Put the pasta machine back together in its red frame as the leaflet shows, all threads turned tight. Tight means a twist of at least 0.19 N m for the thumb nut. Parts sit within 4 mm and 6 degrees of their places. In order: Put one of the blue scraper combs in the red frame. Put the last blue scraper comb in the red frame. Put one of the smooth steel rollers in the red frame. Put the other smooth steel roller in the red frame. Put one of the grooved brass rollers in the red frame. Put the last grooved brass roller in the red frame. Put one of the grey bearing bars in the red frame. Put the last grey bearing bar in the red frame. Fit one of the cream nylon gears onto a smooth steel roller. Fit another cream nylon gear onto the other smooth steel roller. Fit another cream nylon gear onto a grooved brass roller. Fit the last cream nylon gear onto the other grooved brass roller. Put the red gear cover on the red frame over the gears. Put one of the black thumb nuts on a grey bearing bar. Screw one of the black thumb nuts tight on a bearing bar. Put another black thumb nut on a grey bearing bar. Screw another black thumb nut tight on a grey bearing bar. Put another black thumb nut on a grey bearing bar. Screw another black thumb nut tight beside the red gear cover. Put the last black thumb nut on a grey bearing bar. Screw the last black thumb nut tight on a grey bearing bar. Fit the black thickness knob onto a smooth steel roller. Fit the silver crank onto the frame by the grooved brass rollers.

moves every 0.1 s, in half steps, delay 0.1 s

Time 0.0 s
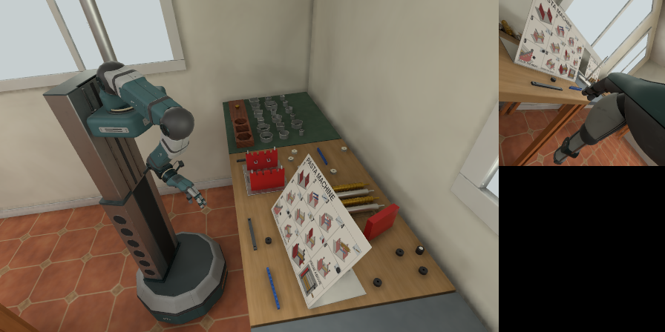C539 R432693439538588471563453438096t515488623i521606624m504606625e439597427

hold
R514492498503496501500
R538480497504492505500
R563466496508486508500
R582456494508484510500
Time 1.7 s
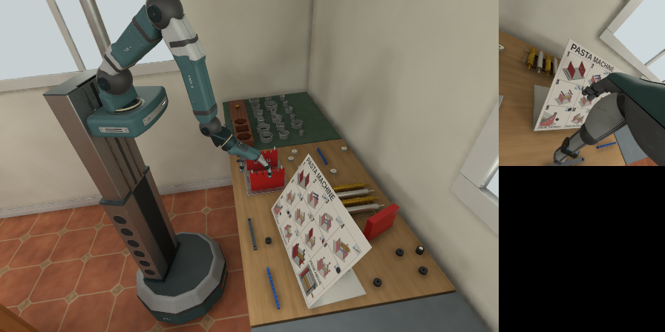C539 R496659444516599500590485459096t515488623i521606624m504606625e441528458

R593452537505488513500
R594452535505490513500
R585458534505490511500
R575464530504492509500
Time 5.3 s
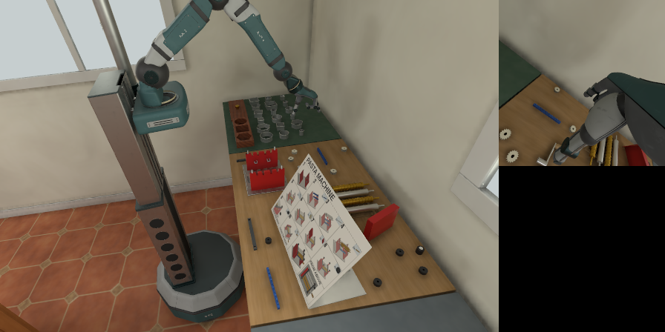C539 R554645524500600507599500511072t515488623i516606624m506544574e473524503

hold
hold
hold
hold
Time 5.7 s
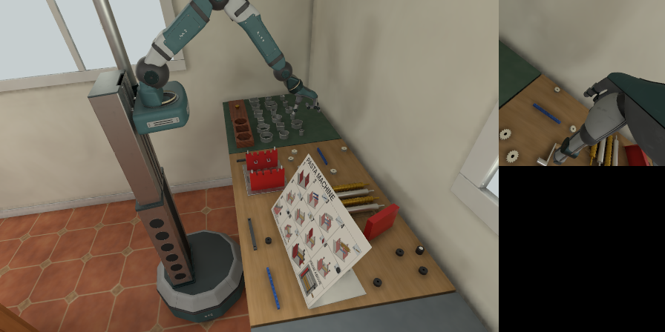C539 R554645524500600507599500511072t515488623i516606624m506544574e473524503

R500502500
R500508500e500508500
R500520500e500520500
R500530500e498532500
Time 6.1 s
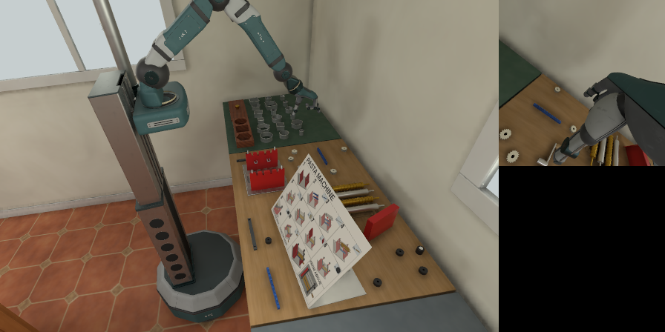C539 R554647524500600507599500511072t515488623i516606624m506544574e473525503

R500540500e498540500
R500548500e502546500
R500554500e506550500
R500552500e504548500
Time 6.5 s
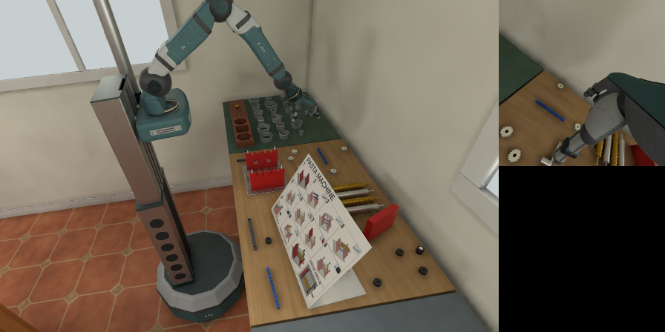C539 R554656524500600507599500511072t515488623i516606624m506544574e473533503

R500546500e500544500
R500542498e500542500
R500538498e500540500
R500538500e498538500
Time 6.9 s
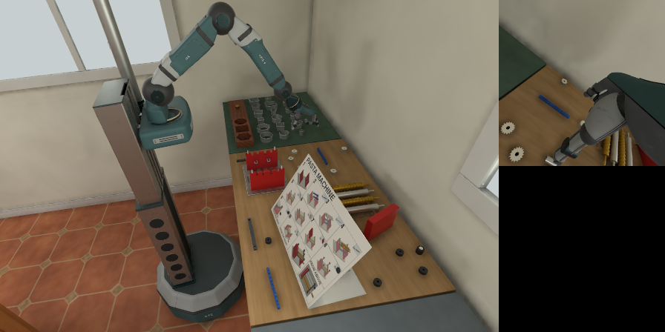C539 R554667524500600507599500511072t515488623i516606624m506544574e474545503

R500540500e500540500
R500540500e500540500
R500538500e498540500
R500542500e500544500
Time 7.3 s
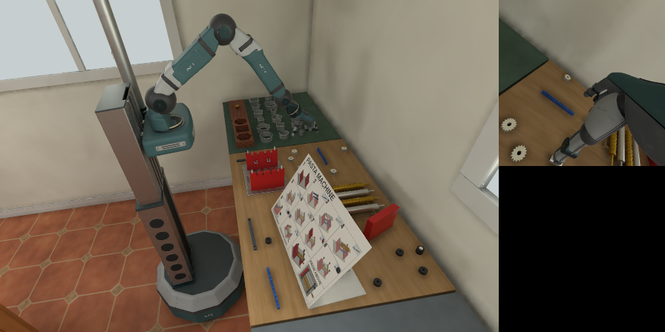C539 R554674524500600507599500511072t515488623i516606624m506544574e474551503

R500544500e500544500
R500544500e500544500
R500544500e500544500
R500540500e500542500
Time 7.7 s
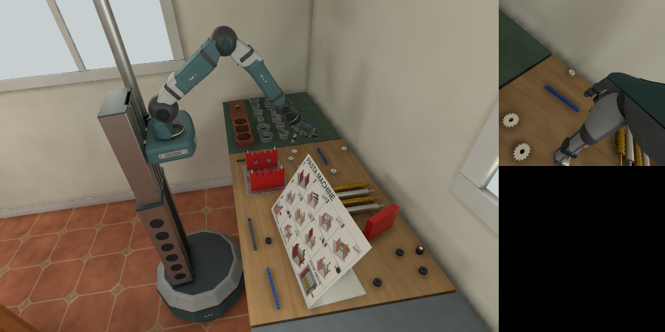C539 R554684524500600507599500511072t515488623i516606624m506544574e473560503

R500540500e500540500
R500540500e500540500
R500542498e500542500
R500538498e498540500
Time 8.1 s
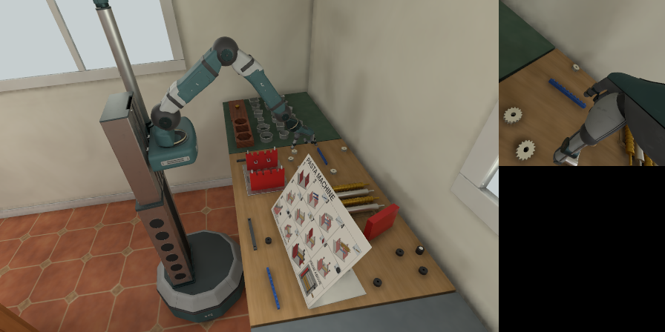C539 R554692524500600507599500511072t515488623i516606624m506544574e473569503

R500528500e494534498
R500516500e494522500
R500508500
hold
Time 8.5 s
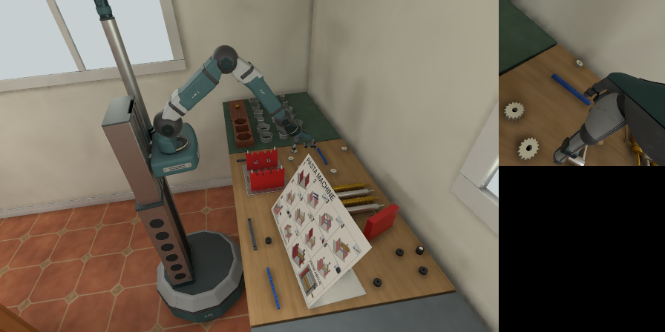C539 R554697524500600507599500511072t515488623i516606624m506544574e472576503

R500502500
hold
hold
R520498506t500507502i499494502
R542496513t500512501i499489501
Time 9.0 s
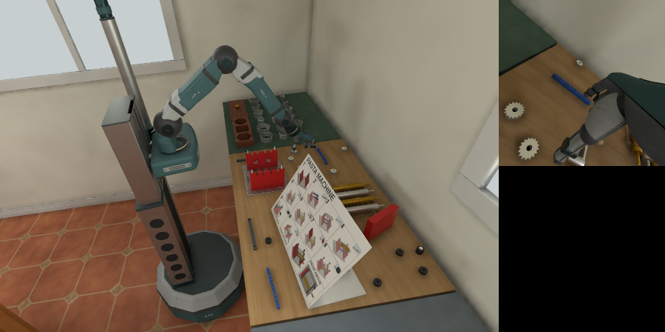C539 R554697524500600507599500511072t515488623i516606624m506544574e473576503

R562496521500498500500i500488501
R572494523t500511500i500489500
R573492525t500511500i500489500
R570494523t500512500i500488500
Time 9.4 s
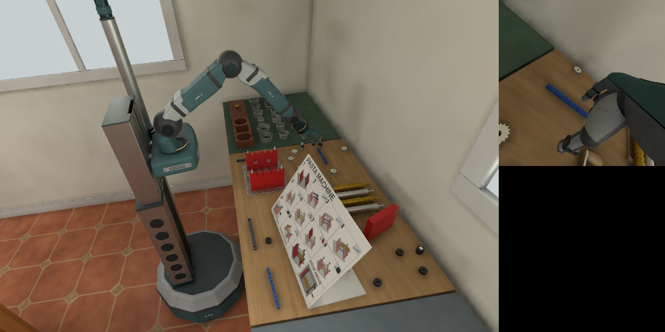C539 R566696528499600507599500512052t515500624i515592625m506544574e477582504

R560494519500498498500t500512500i500488500
R546496515t500511500i500488500
R526496509t500510500i500488500
Rt500509500i500488500
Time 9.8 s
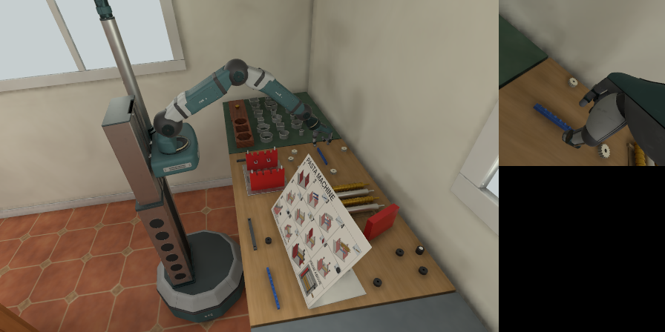C539 R578695532499600507599500513031t515515625i515577626m506544574e481590506

Rt500509500i500494500
Rt500502500i500498500
Rt500508498i501489497m500500499
Rt500504500i500498500m500500501
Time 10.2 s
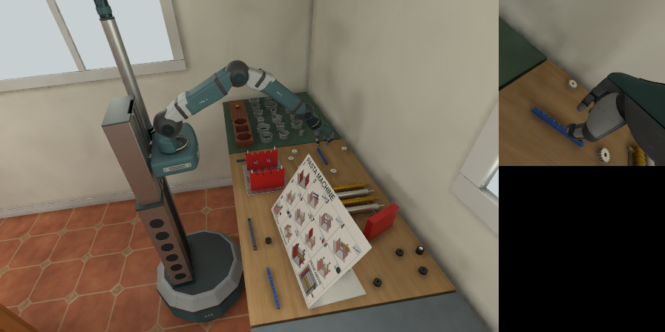C539 R579695532500600507599500513016t515524625i515568626m506543574e482591506

Rt501512497i502489497m500500499
R500504500t500501501i500504501m500500501
R500524500i499503501
R502548500t499496501
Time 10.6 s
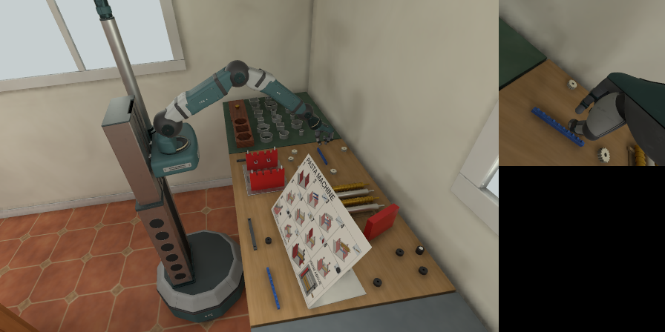C539 R579695532500600507599499513004t516533623i517559624m506543574e482591506

R502562500
R500562500
R500548500500500500500
R500536500
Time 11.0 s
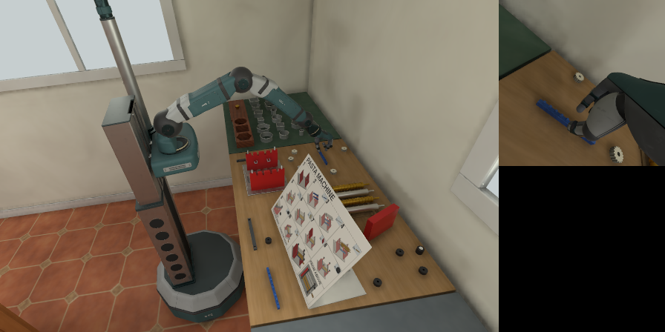C539 R580707532499600507599500513010t515529624i515565626m506543575e485598507

R500528500
R500522500
R500512500
R500504498
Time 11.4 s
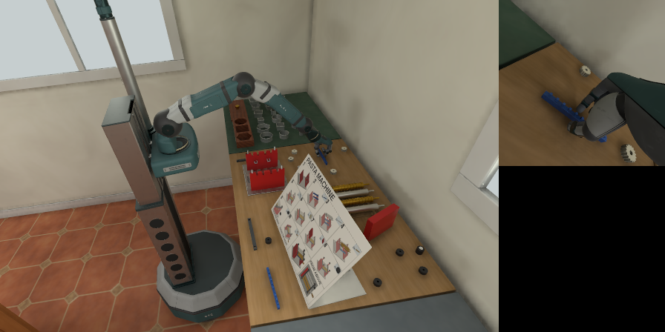C539 R580713532499600507599500513010t515529624i515565626m506543575e487603507

hold
hold
Rt500505500i500494500
hold
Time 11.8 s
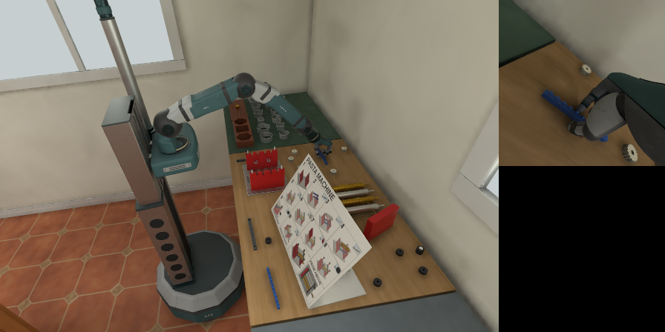C539 R580714532499600507599500513010t515529624i515565626m506543575e487603507

Ri501494500
Rt500504500i501494500
Rt500503500i501494500
Rt500503500i501494499
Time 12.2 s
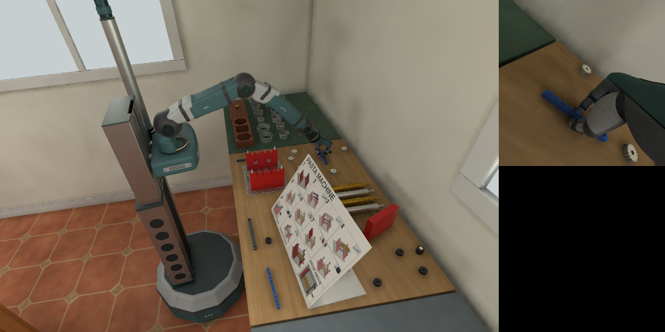C539 R580714532499600507599500513000t515535624i516556626m506543575e487603507

Ri501495499
Rt500508498i501491497m500500499
Rt502517494i503483493m500500497
Rt502523490i504477489
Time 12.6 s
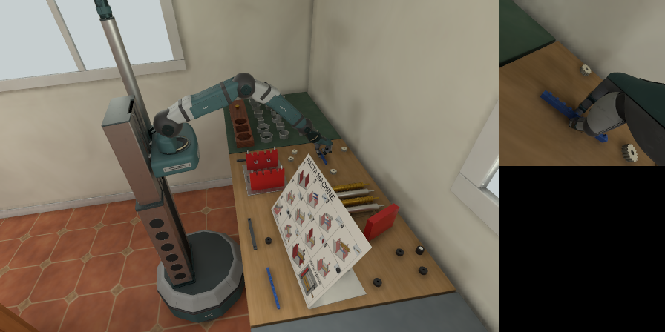C539 R580714532499600507599500513000t515536624i517554626m506543573e487603507

Rm500500497
Rt503522491i503477489m500500497
R500498500m500500497
R500488500m500500497
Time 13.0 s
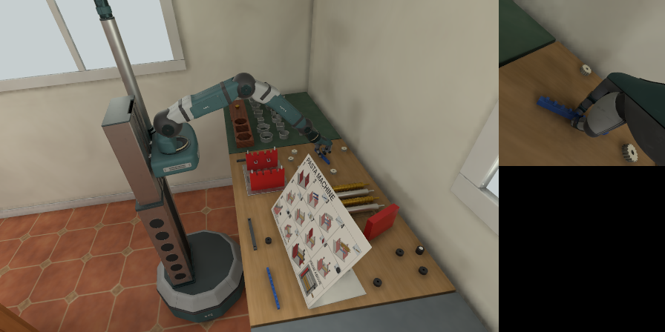C539 R580714532499600507599500513000t514537623i516553625m506544570e487603507

R498476500
R500464500t505522491m500500497
R500456500
R500454500t506522491m500500497
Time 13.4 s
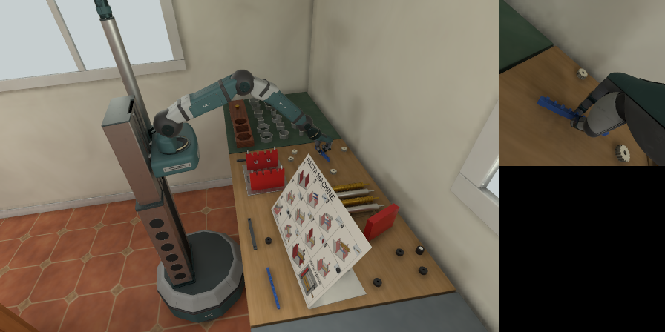C539 R579708532499600507599500513000t514537624i516553625m506544567e486600507

R500460500
R500474500m500501497
hold
hold
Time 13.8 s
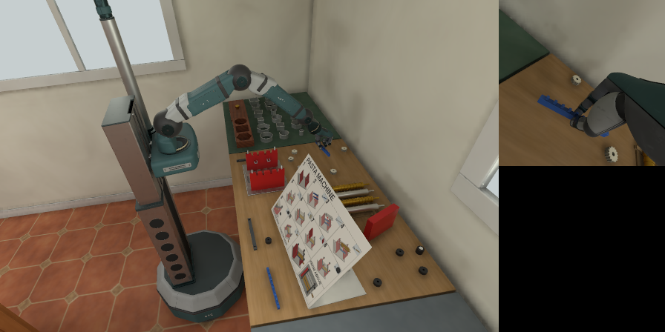C539 R579701532499600507599500513000t514537624i516553625m506544564e484595506

hold
R486492504
R470482507502500498500
R456474509502498496500
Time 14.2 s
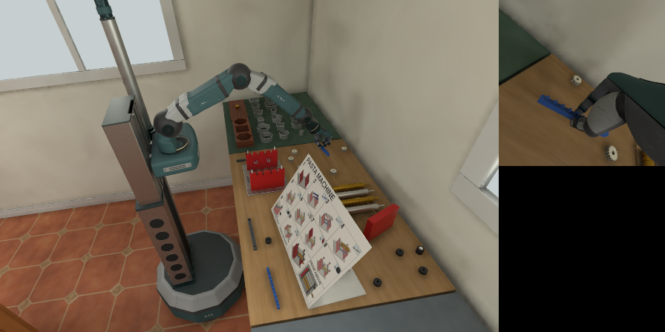C539 R578700533500600507599500513000t514537624i516553625m506545563e483594507

R450472509502498496500
R450474507502498496500
R456478507
R474488505500498498500
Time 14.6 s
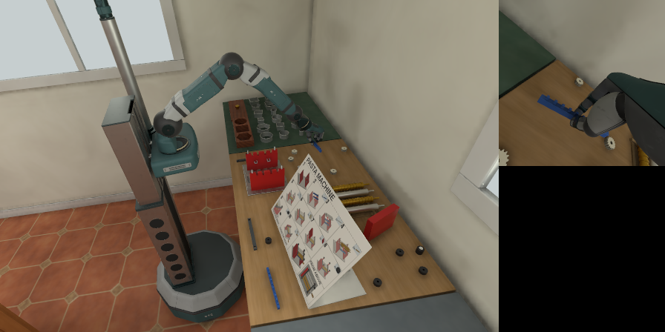C539 R568695534503600509599496514000t514537624i516553625m506545563e477584507

R492496504
hold
R500500502500500502500
hold
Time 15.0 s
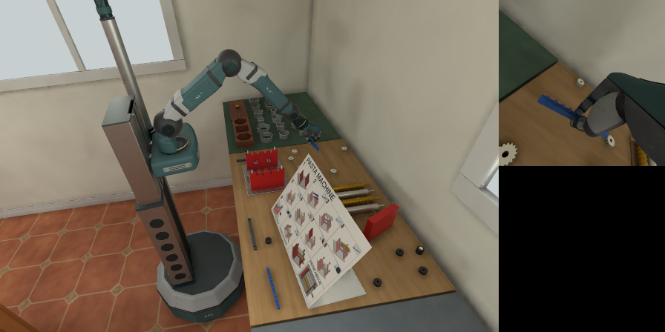C539 R566694535503600509599495515000t514537624i516553625m506545563e475581507

R500500500
B499500499
B491500490
B477501475
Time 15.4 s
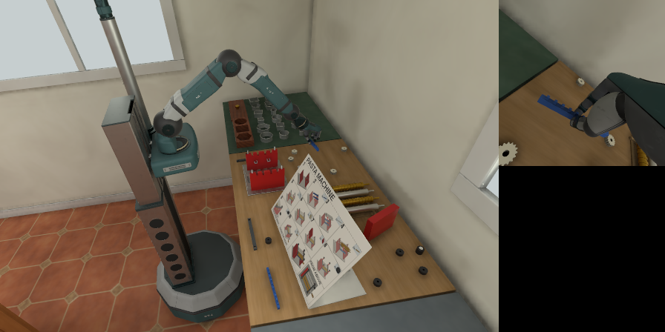C539 R565694534503600509599496514000t514537624i516553625m506545563e475581507

R498496496 B461501462
R494494496 B450501456
R496496498 B446501450
Rt506522491i504478490 B450501451
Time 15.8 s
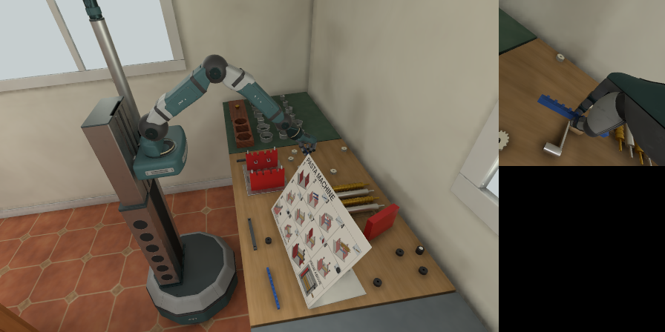C539 R553693507504600508600496501000t514537624i516553625m506545563e463581494

B459501459
R500502502 B474500474
hold
R505502505
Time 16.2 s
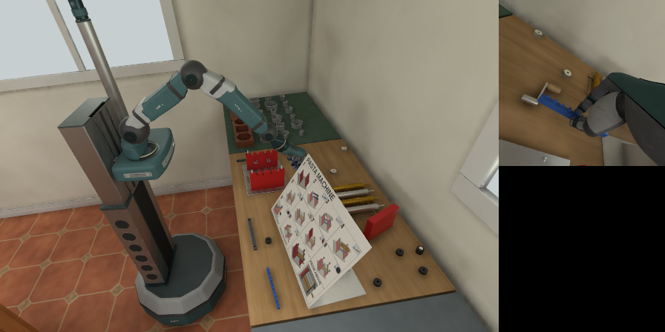C539 R539693487505600508599496490000t515537624i517553626m506545563e446581483

hold
R500500498
hold
hold
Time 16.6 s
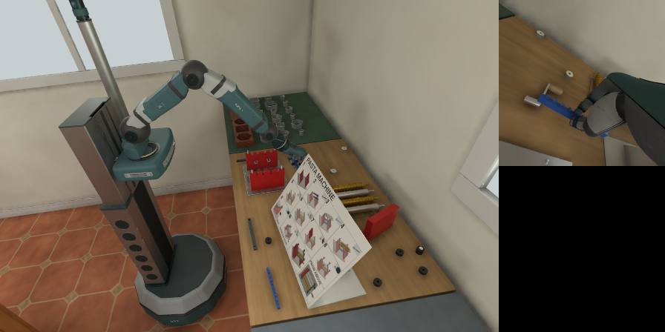C539 R540693488505600508599496491000t515537624i517553626m506545563e446581483

hold
hold
hold
hold
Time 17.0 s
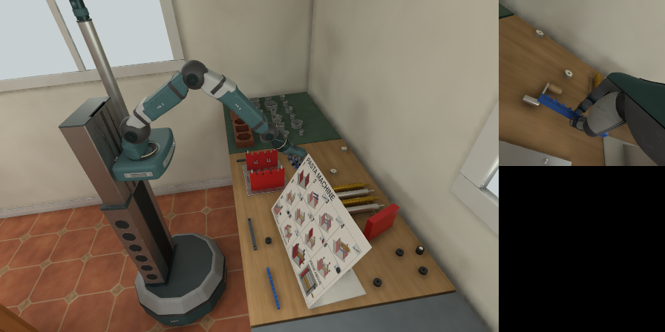C539 R540694488505600508599496490000t515537624i517553626m506545563e446581483

R490482502
R481462506502500498500
R468440511501498496500t507522491
R456430514501498494500
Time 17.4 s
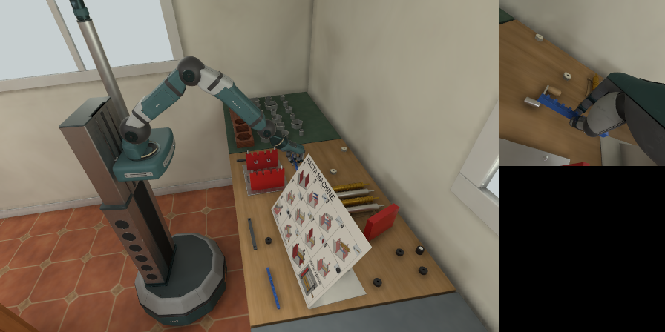C539 R538688489506599508599495490000t515537624i517553626m506545563e444577483

R437436522501496496500
R421454530502494498500
R415490534500494500500
R419522533500494500500t502522491
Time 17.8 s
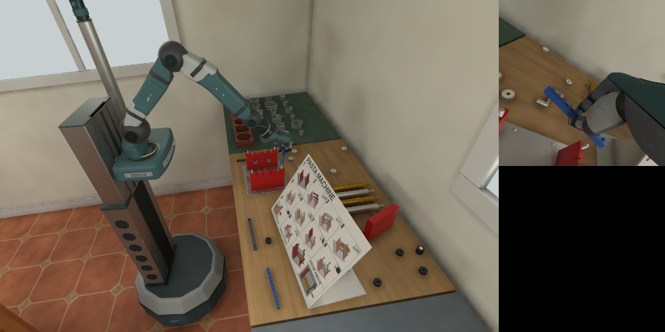C539 R524677494510599509599491493000t519537624i517553626m506545563e431565484

R436540525500494502500
R455540516
R476526510
R493510504
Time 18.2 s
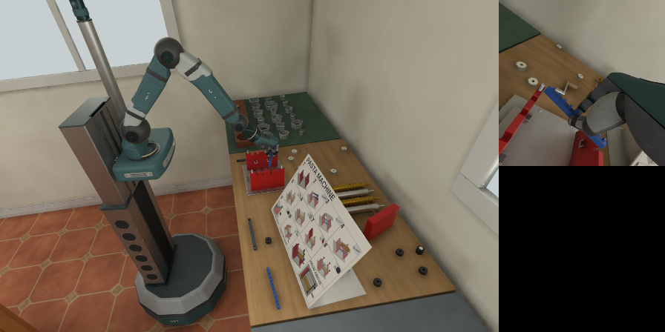C539 R511684498509599509600491497000t518537624i517554626m506545563e428562486

hold
hold
R477484497
R455468500500498500500
